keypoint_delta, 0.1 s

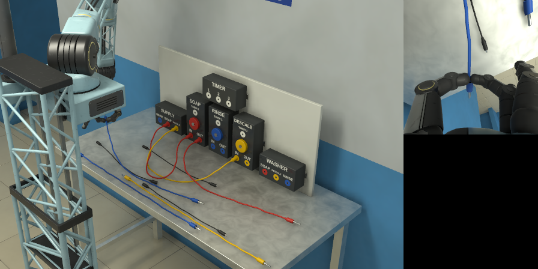R -465 1286 2471, -7 99 10, -98 -5 -20, 0, tips 0 -14 158, 30 102 173, 0 9 161, -30 101 173. Camera 1382, 0 48 88, 100 0 0

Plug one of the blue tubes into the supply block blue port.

R548494518511499496510500504t500505497i500507496m500492496r500509495
